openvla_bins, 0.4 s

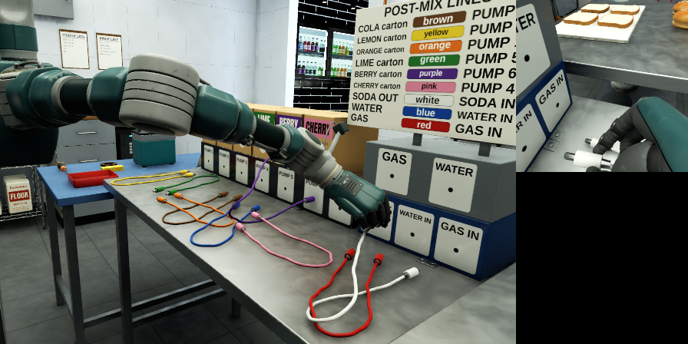R 250 102 774, 46 69 56, 62 20 -76, 4, tips 15 33 124, 16 59 126, 6 45 63, -10 43 56, -22 42 51. Base. Camera 1195, 3 -97 -23

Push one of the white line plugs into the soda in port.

104 116 172 126 131 130 0 128 128 128 128 128 128 128 128 128 128 128 128 128 128 128 128 128 128
